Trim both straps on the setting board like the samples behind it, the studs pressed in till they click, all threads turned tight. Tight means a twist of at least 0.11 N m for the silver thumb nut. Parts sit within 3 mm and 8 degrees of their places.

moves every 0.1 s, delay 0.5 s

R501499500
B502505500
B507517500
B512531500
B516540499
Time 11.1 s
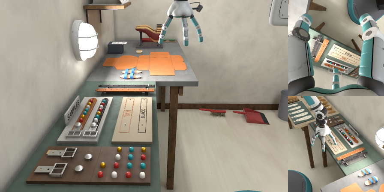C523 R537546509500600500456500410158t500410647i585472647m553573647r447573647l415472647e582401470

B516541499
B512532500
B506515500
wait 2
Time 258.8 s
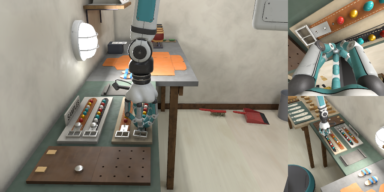C523 R498602431500600500599500512015t500485646i515496646m509513645r490513646l486495646e523441428

R501500501500498500500t500501500i499500500m499499500r501499500l501500500
R501499501500495500500t500499500i501500500m500501500r499500500l499500500
R501499501500489500500m501501500r500501500
R501499501500478500500t500500499i501500499r500501499l500500499
R501499500500462501500t500499499m501501499l500500499
R501499500500451501500t500497499i503499500m502502500r499503500l498500499
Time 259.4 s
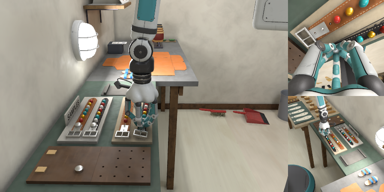C523 R498602431500600500600500508014t500486646i515496646m508513645r491513645l485496646e523440428

R501500501500447500500i502499500m503502500r499503500l498500499
R501500501500446500500m502501500r499502500
R501499500500447500500t500498500m501501500
R501499500500447500500t500499501i501499501m500500501r500500501l499499501
R501499500500447500500t500499501l499499501
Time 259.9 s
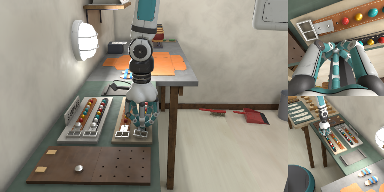C523 R498602431500600500591500540019t500483646i517495646m509515645r489514646l483495647e523440428

R501499501500447500500m501500502
R501499501500446500500m501500501
R501499500500446500500
R501499500500447500500
R501499500500447500500r499501500
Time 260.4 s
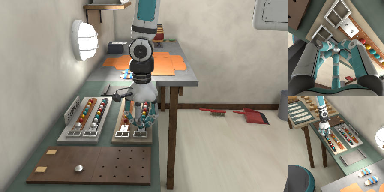C523 R498602431500600500507500600025t500480646i519494646m512517645r488517646l481494646e523440429

R501499501500447500500
R501499501500447500500
R501499500500446500500
R501499500500446500500
R501499500500447500500
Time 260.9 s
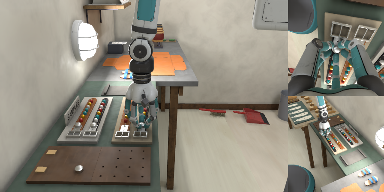C523 R498602431500600500420500560025t500479647i520494647m512517647r488516647l480494647e523440429

R501499501500447500500
R502499501500447500500
R502499500500447501500
R501499500500446501500
R501499500501446500500
